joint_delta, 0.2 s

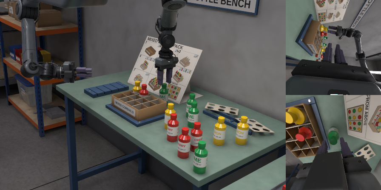R joints 71 -7 -119 49 -58 2 62, 495 15 130, 0 -1 -100, 100 -1 0, 44. L joints -6 49 -96 80 81 31 -37, 200 236 170, 82 -57 0, 0 0 100, 14. Torso joints 669. Base. Camera -601 -1205 704, 58 73 -37, 79 -61 3

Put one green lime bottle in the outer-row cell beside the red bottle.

R494501499497509498496500 B500500500
